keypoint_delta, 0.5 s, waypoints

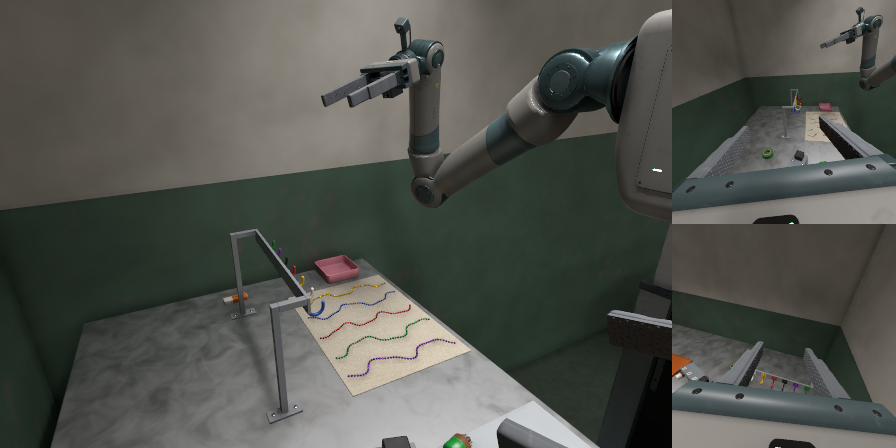R 8 34 805, -76 31 -57, -60 1 80, 75. L 146 174 183, -58 23 78, 79 -6 60, 128. Camera 537, -1 35 94, 100 3 0

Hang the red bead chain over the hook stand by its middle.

R477619500496559547539559501 L500500500500500500500500500
